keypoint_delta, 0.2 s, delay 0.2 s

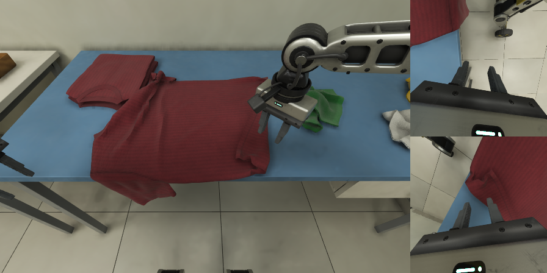R 163 348 304, 1 100 0, -73 1 69, 37. L -419 382 185, 27 96 -2, -24 4 -97, 44. Base. Head 0 50. Camera 1270, 0 77 64, 100 0 0

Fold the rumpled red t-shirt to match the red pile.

R489512498493499495506499507 L482533487547490517518488521 B500500500 E500500
